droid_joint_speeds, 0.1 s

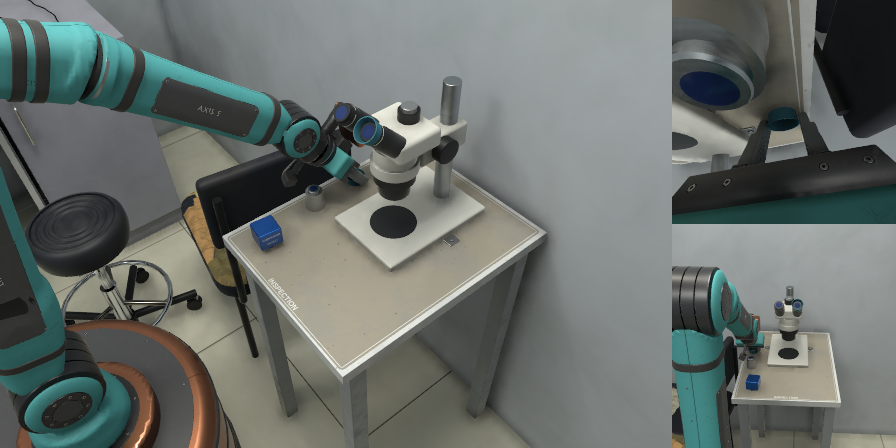R joints -28 3 126 0 13 0, 654 315 20, 54 29 -79, -47 88 0, 41. Camera 516 -572 777, 7 70 -71, 99 -16 -5

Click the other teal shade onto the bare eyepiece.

[0.02, -0.22, -0.02, 0.04, 0.08, -0.05, 0.74]
